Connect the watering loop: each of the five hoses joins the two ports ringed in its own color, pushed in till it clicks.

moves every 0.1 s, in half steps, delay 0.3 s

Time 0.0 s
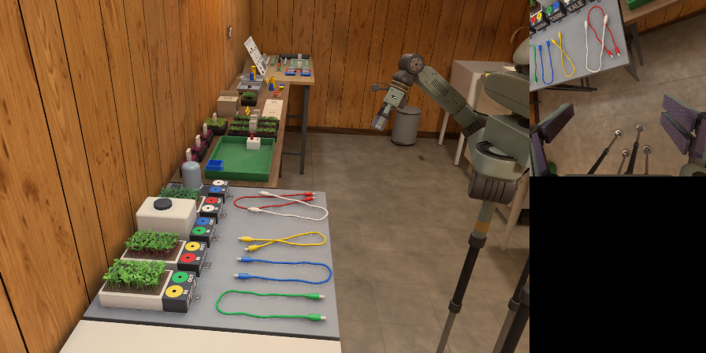C527 R599622586460589480525531592120e694624592

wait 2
R496500501502502500500
R488500500504504501500
R478502500507508505500
R469502499509510507500
R461500498510512509500
R453496496512514510500
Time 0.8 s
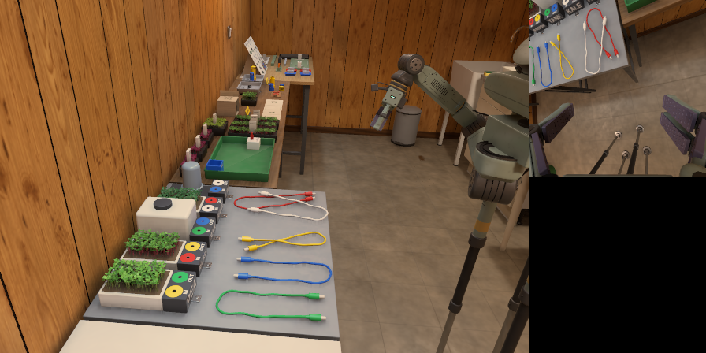C527 R598622586459589483526530592120e694624592

R446494493514516514500
R439490490517518519500
R433486485518518523500
R425478478519516529500
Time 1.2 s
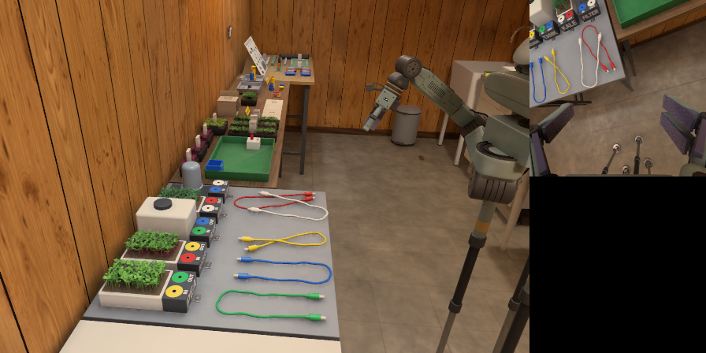C527 R589622585452588494533524591120e691623593

R422470469520512533500
R417460455519510541500e468494505
R419452439518504546500e466490504
R422442420515498550500e466490504
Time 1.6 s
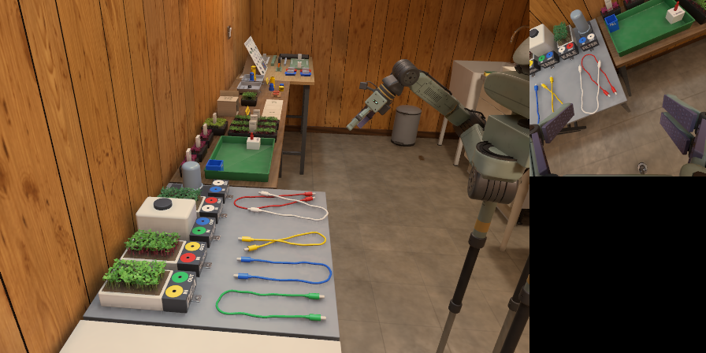C527 R575619582438578511540519589120e687621594

R426434397513488555500e464492504
R429428366514476558500e458490503
R435422332518462558500e444486503
R445422296528444556500e429484502
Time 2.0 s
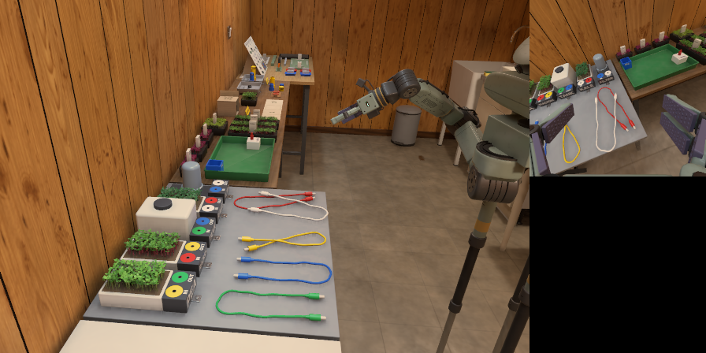C527 R558608568417552521536521591120e679619595

R459430272538430555500e418482498
R479438270537426553500e415482492
R505436278525426551500e417482488
R530434294505424542500e422486485
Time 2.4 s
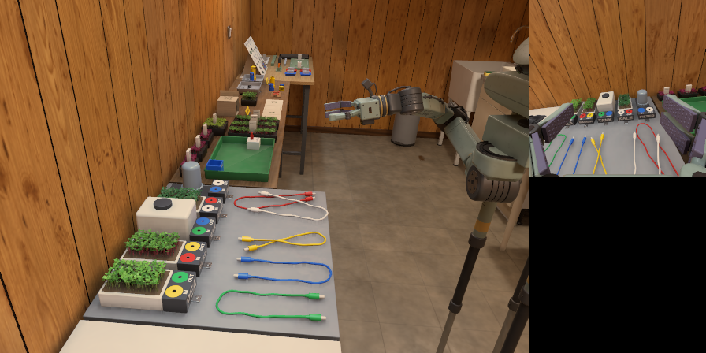C527 R545593532401514497499512599120e667615595

R553436321487424529500e433490485
R570448348478424514500e443494485
R581466367480426499500e449492484
R582486387488430488500e453492484
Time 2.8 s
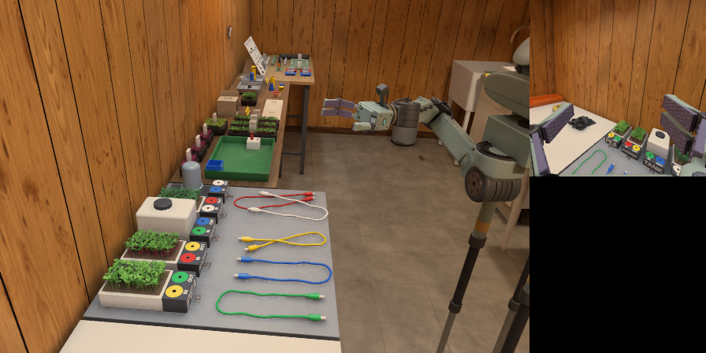C527 R547579488415487448449492586120e650610592

R588504394499432480500
R588526406510436474500e452492480
R588544420519440470500e454492479
R582564433529448467500e456490477
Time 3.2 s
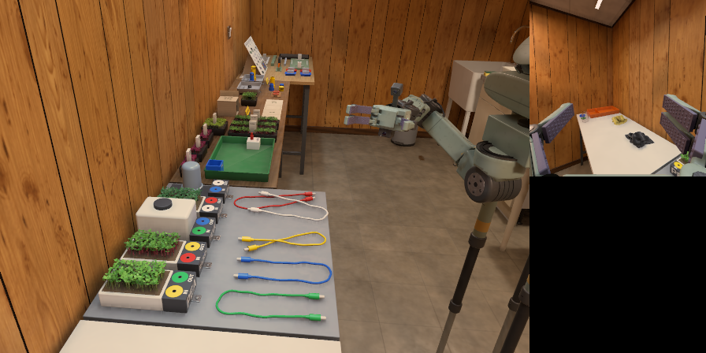C527 R563573461451480415413503550120e640607589

R572574447537458465500e459484474
R562584461545466464500e459484472
R547588478549476465500e461484472
R535592490553488467500e465482471
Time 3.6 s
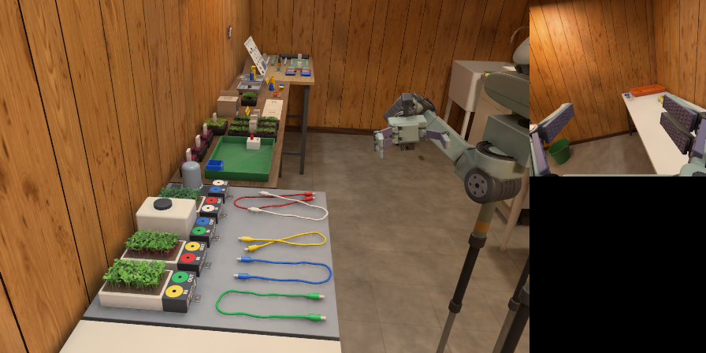C527 R581584444486501401403519514120e631604585

R520592501556498470500e467482471
R508590511558506472500e466482469
R491582522557516476500e468482469
R481572530556524482500e471482470
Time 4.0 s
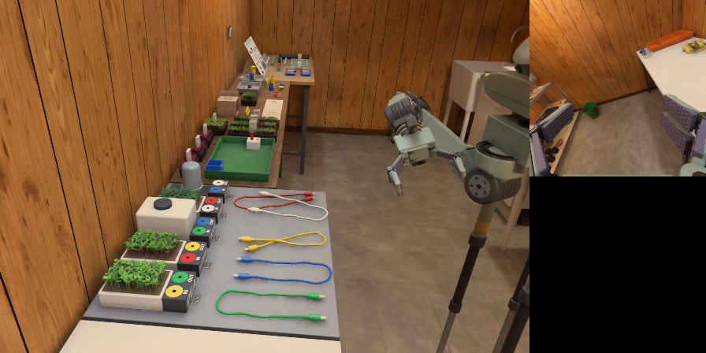C527 R590603440504537407408539511120e622601579

R472564537555530487500e473482470
R466552538549536490500e477482471
R460542541544540495500e479484471
R456532542540542499500e479484473
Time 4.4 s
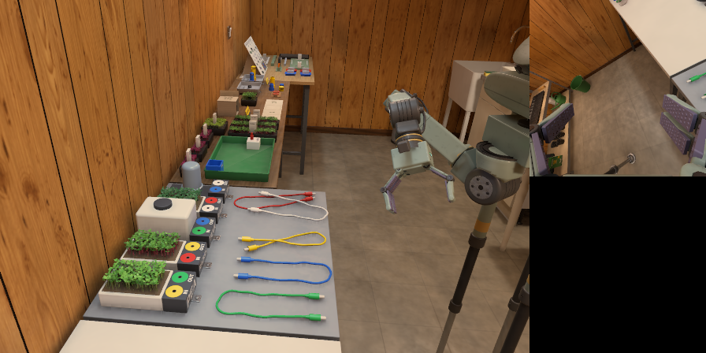C527 R588619445503570428418543539120e616598573

R454522542535544502500e481484473
R454514540531546505500e482486475
R456506538526544508500e484488476
R459500535522542509500e486488478
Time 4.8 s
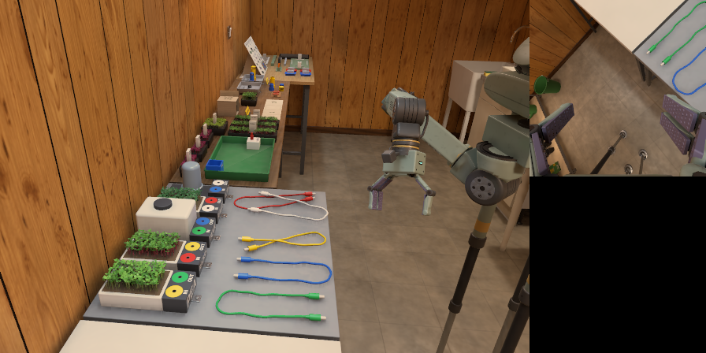C527 R580628454489588454436529571120e611596568

R465496532518538509500e489490482
R467492530514536512500e491490481
R472488525512532512500e491492485
R475488522510528511500e494492487
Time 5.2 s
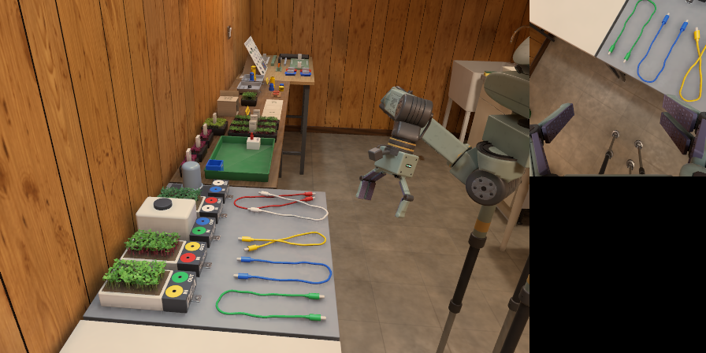C527 R571629462473593476461512591120e607593563

R481490517508522509500e494494489
R484492515505518507500e494496491
R489492510503514506500e497498494
R493496507503510504500e499496496
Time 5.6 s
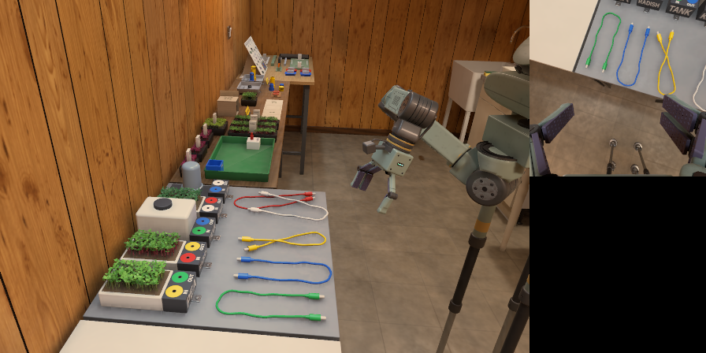C527 R565626467462592490482503598120e605592559

R496498503501504504500e500498498
hold
R500500500500500500500
hold
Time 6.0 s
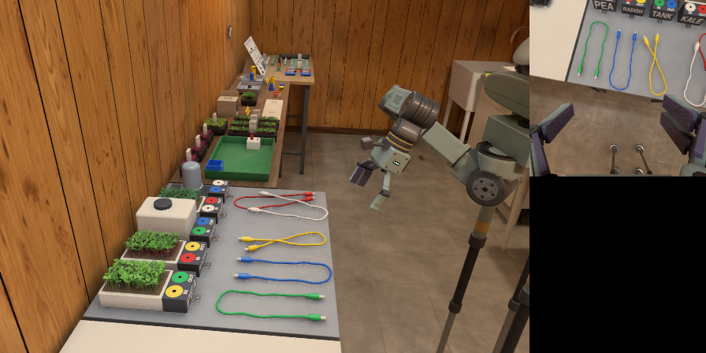C527 R563625469458591496490500600120e605591558

hold
B502500499
B511498495
B524495490
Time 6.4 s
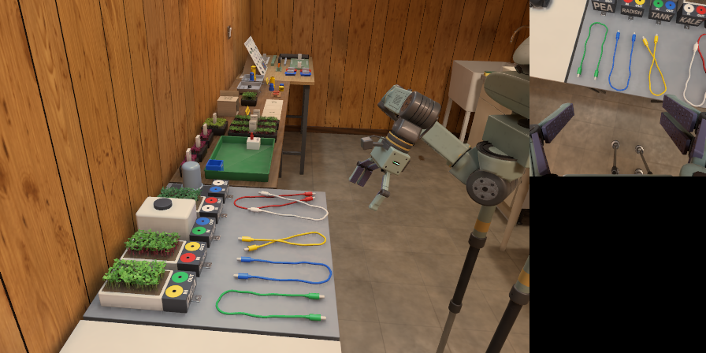C527 R563625469458591496491500600120e605591558

B538492484
B548490480
B556488476
B562486474
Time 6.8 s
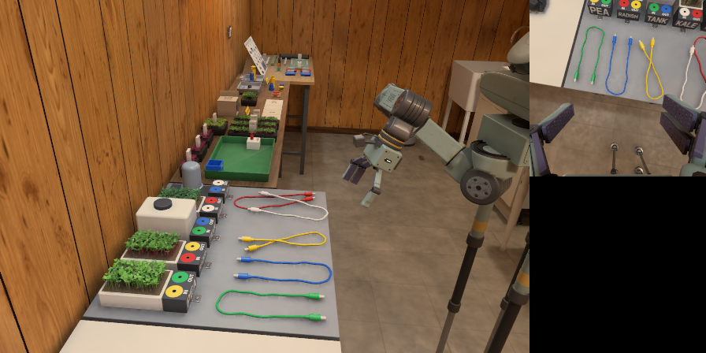C527 R556625473458591497492500600120e601591560

B564486473
B564486473
B559487474
B551489478
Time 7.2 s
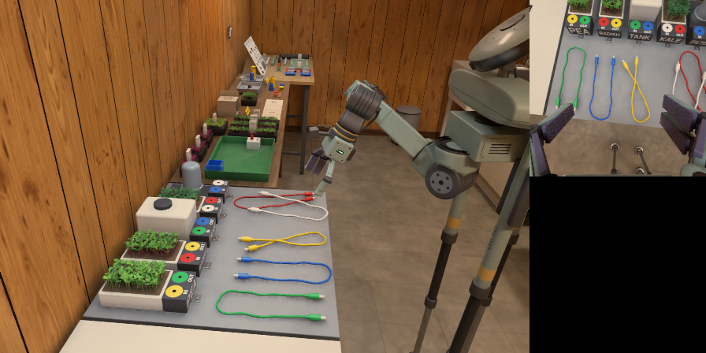C527 R529625488458591500499500600120e582591571

B540491482
B529494487
B516497493
hold
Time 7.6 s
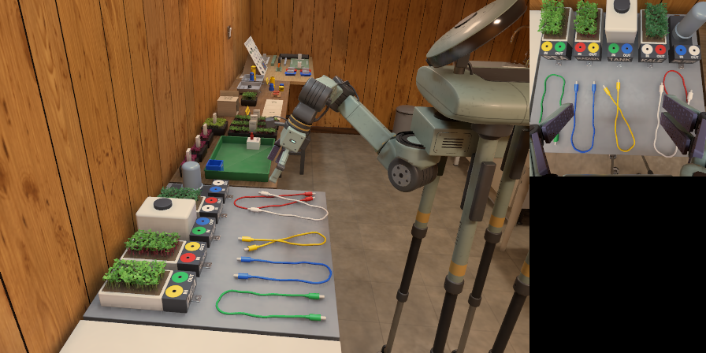C527 R504625505458591503506500600120e561591585

hold
hold
hold
hold
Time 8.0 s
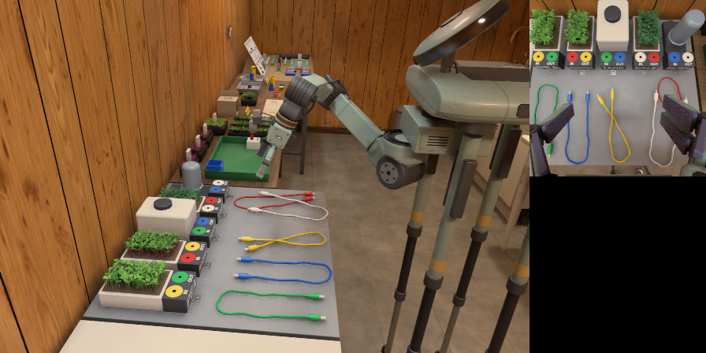C527 R498625509458591503508500600120e555591590

hold
hold
E508504
E528516
E551529
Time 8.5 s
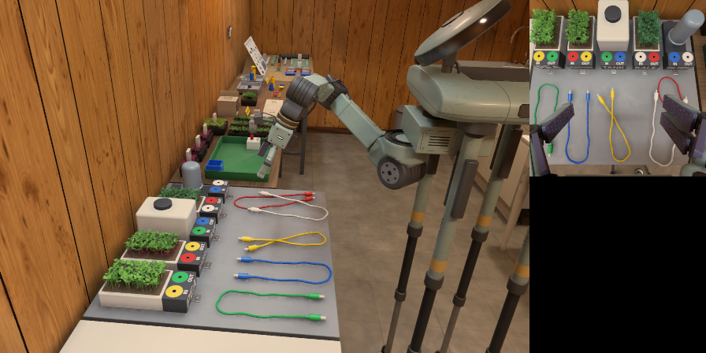C527 R498625509458591503508500600120e555591589

E561535
E551529
hold
hold
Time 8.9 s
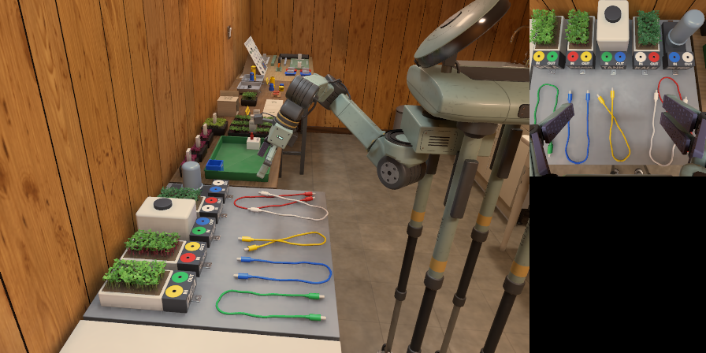C527 R498625509458591503508500600120e555591589

hold
hold
hold
hold
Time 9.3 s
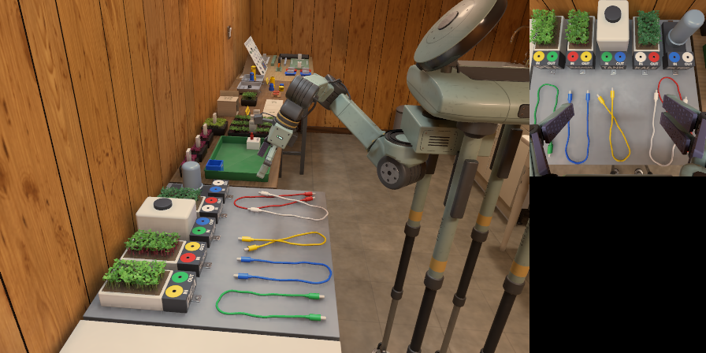C527 R498625509458591503508500600120e555591589

R500504500504488500460
R498512498510474497460
R496522496520452494460
R496532496528434494460
R496536496530422494460
R496538496532416493460
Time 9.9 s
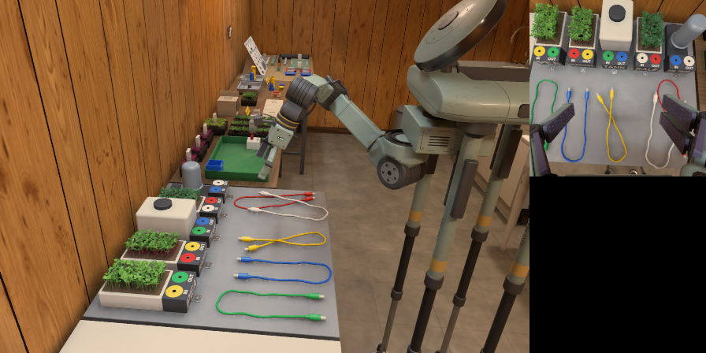C527 R498626509458591503500497600117e554592590

R496538494530416494460
R496540494530414494460
R496540496528414494460e480544504
R496538496528412496500e482542501
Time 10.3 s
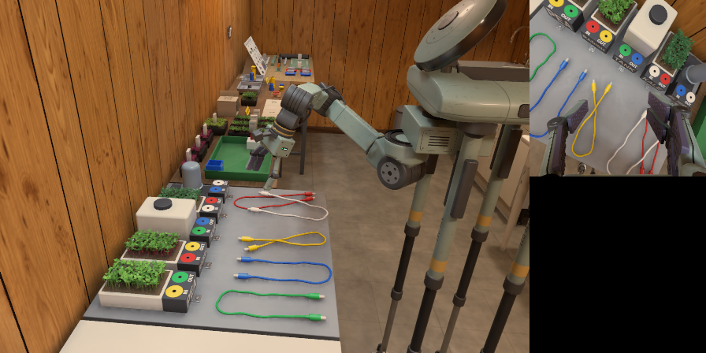C527 R497633508462593501449479583084e550599590

R494538497528412498500e484538499
R496538494528412498500
R496538494526414498500
R496538494526412498500
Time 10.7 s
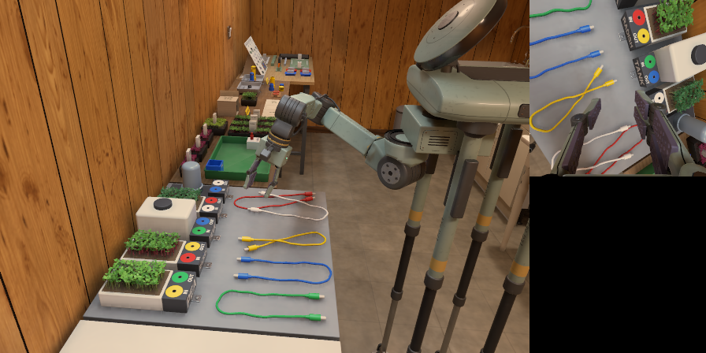C527 R496641507467594497411469532047e547607591

R496540496528412500500
R494540497528410500500
R494538497526412500500
R496538496526412500500
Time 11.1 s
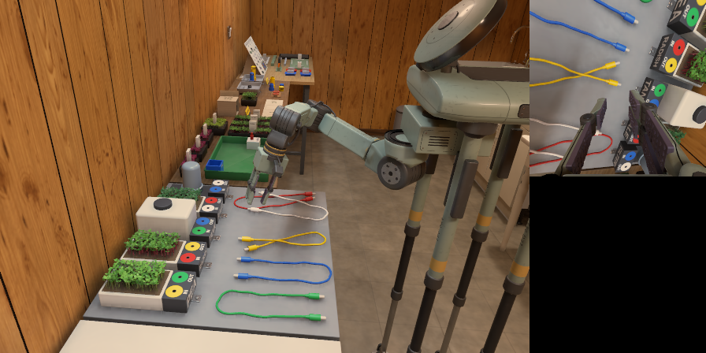C527 R495649506470595496410471468035e544614591

R496536496524414500500
R496534496524420498500
R496526496518438499500e492516495
R498516498510460499500e494518497
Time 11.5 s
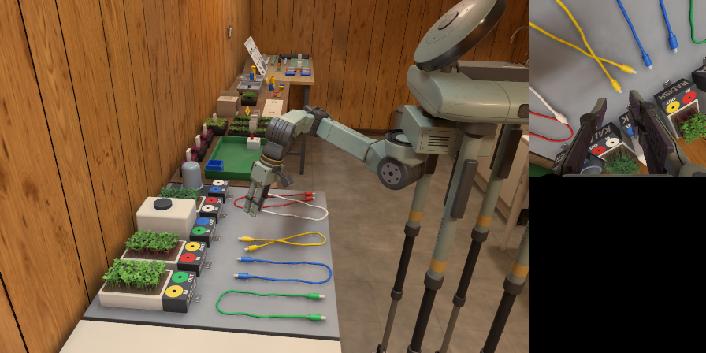C527 R494658506473596496448482417034e542618590

R500508500504480500500e498512500
R500502500502494502500
hold
R500500500500500500500
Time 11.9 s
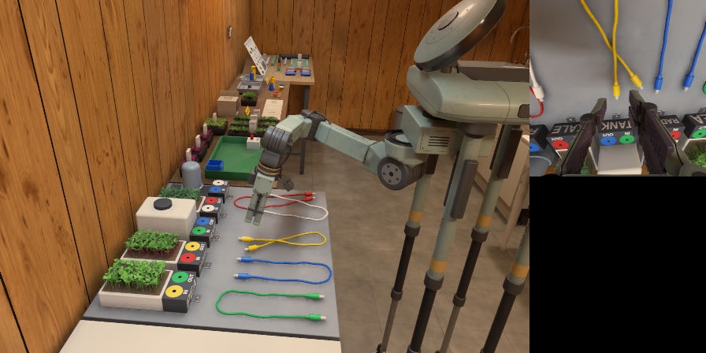C527 R493663505475597497490494401035e541622589

R500500500
R500502500
R498514498502500498500
R494532498503502494500
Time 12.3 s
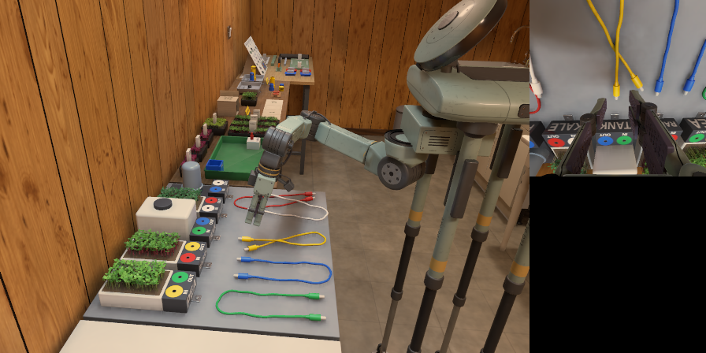C527 R493664505475597497493495400035e541622589

R490552499505502492500
R488566499505502490500
R490564499503500492500
R494552500502500496500
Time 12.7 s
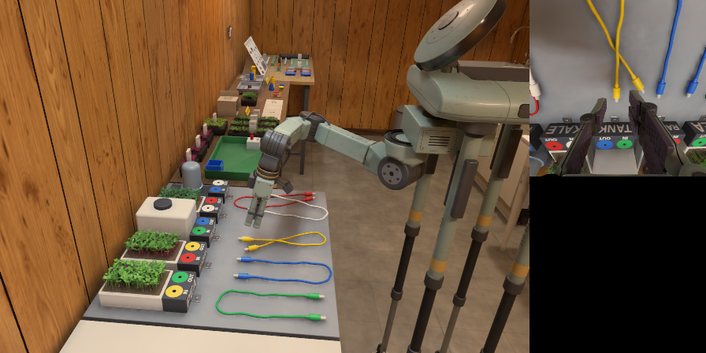C527 R492667505477597498493497400035e540623589

R498534502
R502522500500500500500
hold
R500504500
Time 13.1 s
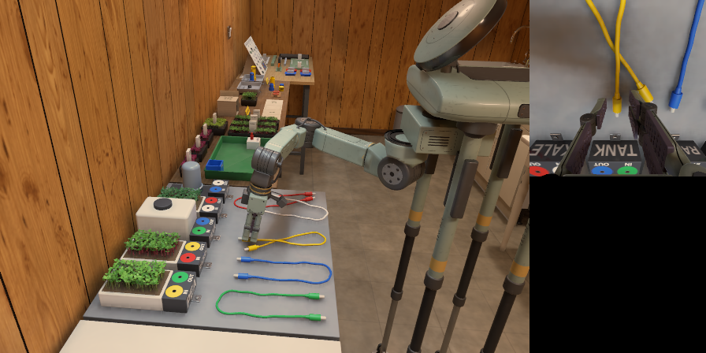C527 R490679505483598501492500400035e537628586

hold
hold
R500500500500500500466
hold
hold
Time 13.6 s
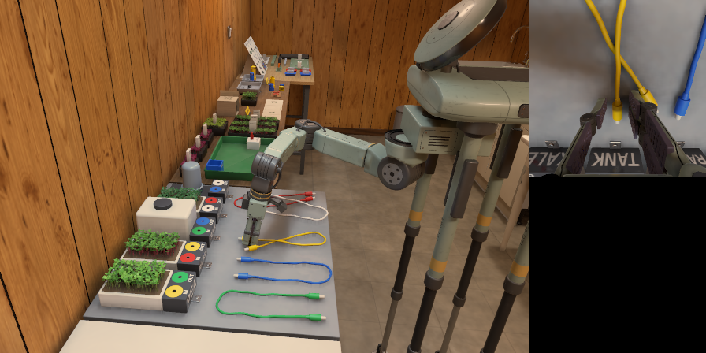C527 R490682505483599501492500400035e537629587

hold
hold
hold
hold
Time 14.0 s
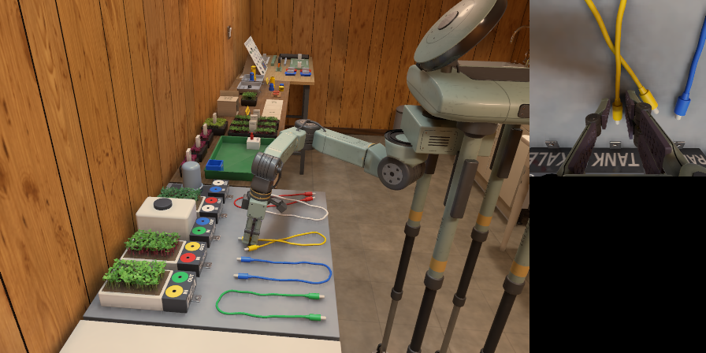C527 R490682505483599501492500400019e537629587

hold
hold
hold
R500498500
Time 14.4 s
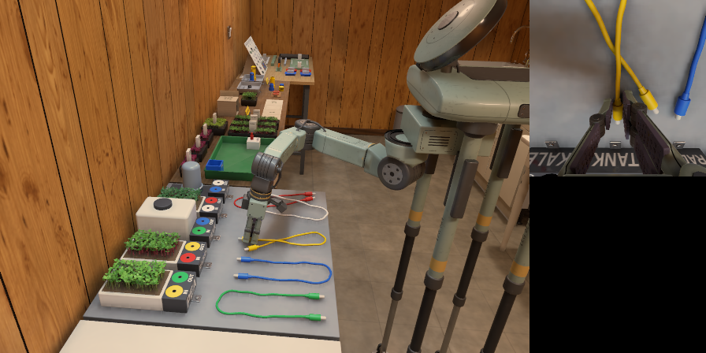C527 R490682505483599501492500400015e537629587

R500486500
R500474500
R498456498500506500500
R498448496498516502500
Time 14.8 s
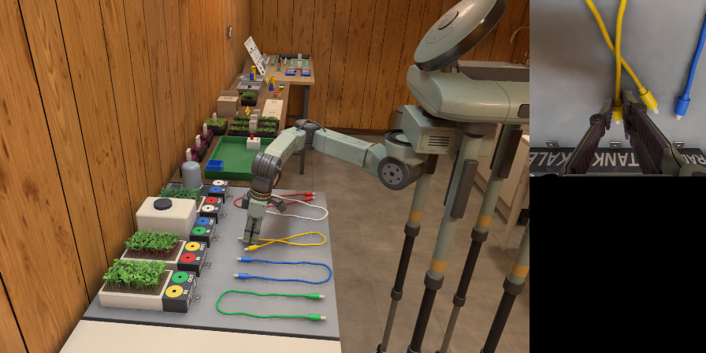C527 R491682505483599501492500400015e537629587

R493454493492534505500
R491468489489550509500
R489482487487562509500e493496491
R489488485485570511500e491502489
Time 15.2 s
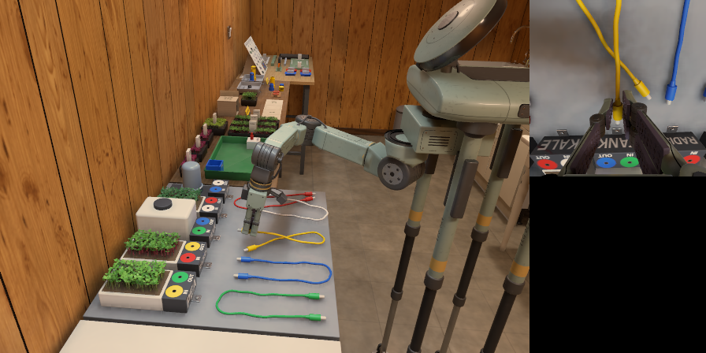C527 R490673504482598501484499401015e537625586

R489490483481570512500
R489492483479570512500
R489492483477572512500
R487492485477570512500
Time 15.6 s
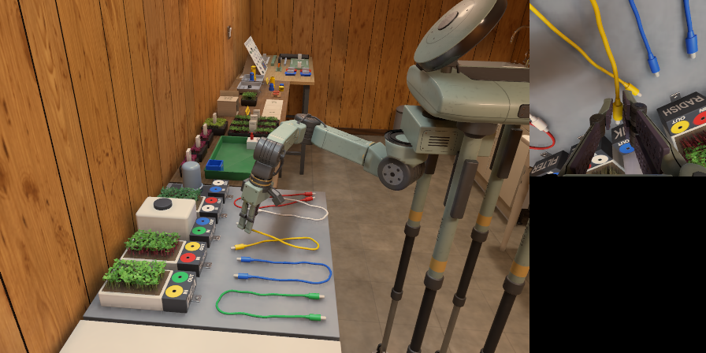C527 R488669501475597501443487419015e536623584

R487490485477570512500
R489490485475570510500
R489492483473570510500
R489492485473568510500e489514487
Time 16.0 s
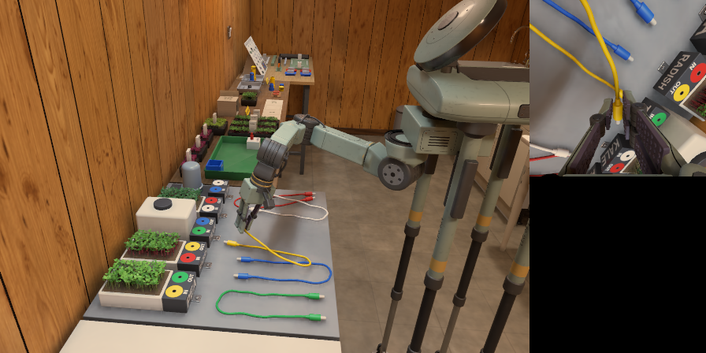C527 R485667498468595500414471459015e535623583

R487492483471568510500
R487492483469566511500
R487490485467568513500
R489490485467566513500
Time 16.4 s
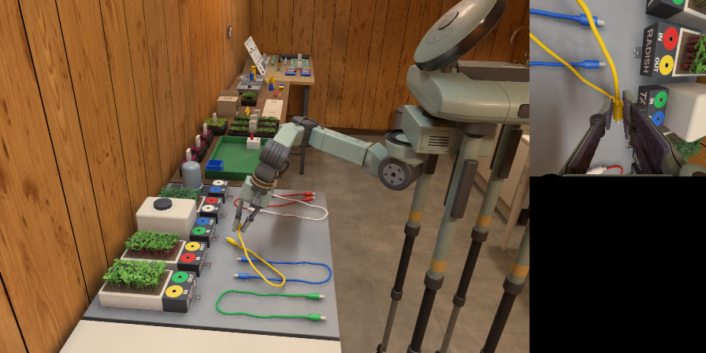C527 R483665495461592500409461511015e533624580

R489490483467564513500
R485490483467560515500
R476488482468558527500e486518481
R468488483473554536500
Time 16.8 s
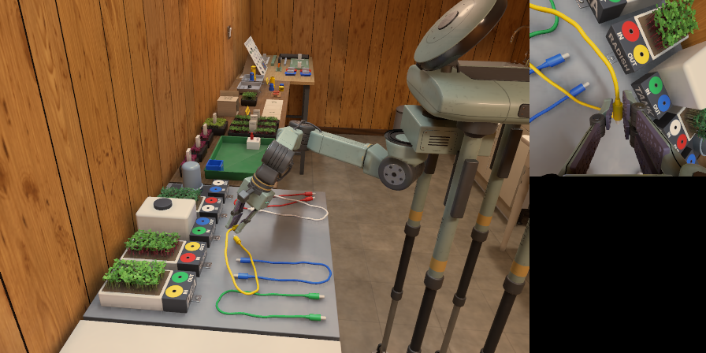C527 R480664491453588500429463560015e531627578

R460486479474550546500
R456482479474544554500e483490469
R456482478473540558500e487456469
R456482478471536559500e487434461
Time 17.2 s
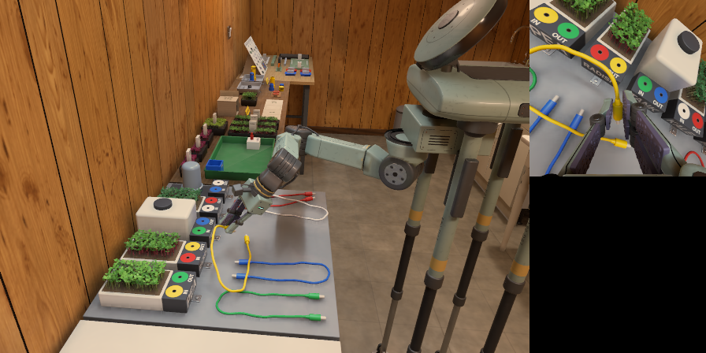C527 R475661488437577504467468589015e528630574

R458484481471528557500e488432453
R459486483470522555500e488438447
R461502489475516542500e488464451
R461514495482510530500e491478459
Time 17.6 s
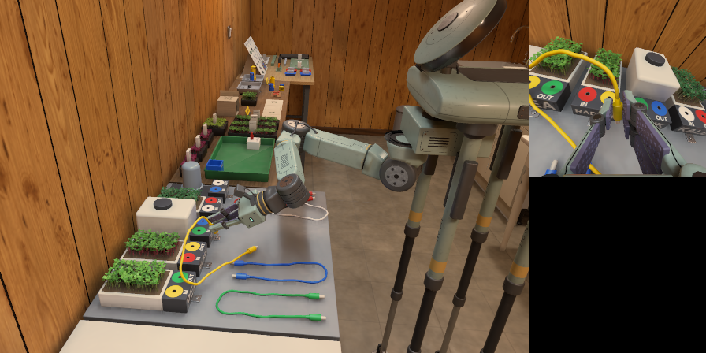C527 R465658483413547513504482598015e525623567

R464528501491504519500e493484468
R468532505499500510500e496484474
R478526504500500504500e498484480
R486518501500500502500e499488486
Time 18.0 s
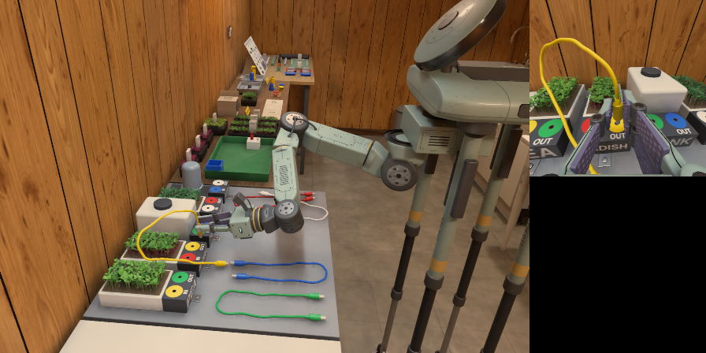C527 R457659481404523517517500598015e522614557

R492508503e499494492
hold
R500500500
hold
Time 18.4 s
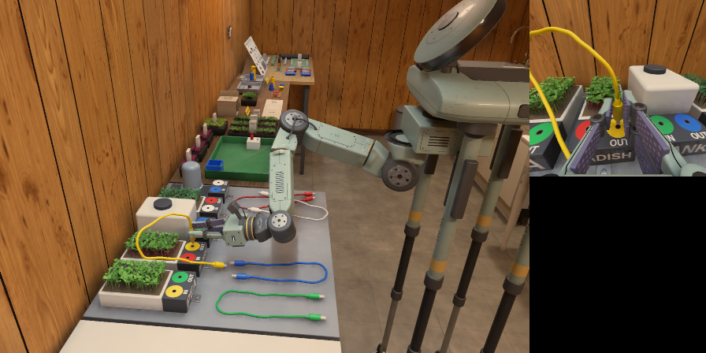C527 R453664482403520517517500598015e522611552

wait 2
R500506500
R500516500498500500500
R500522500
R500522500
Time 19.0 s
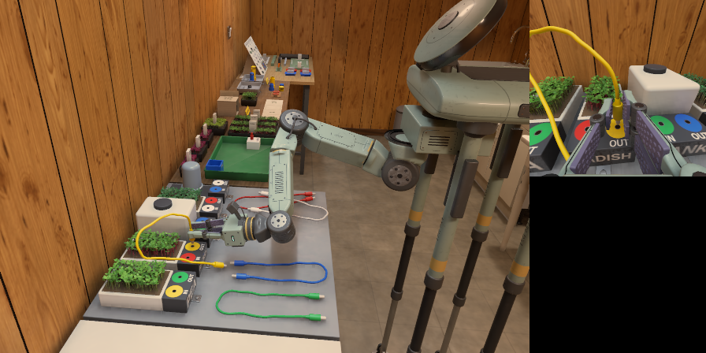C527 R452664482404520517517500598015e522611552

R500514500
hold
hold
hold
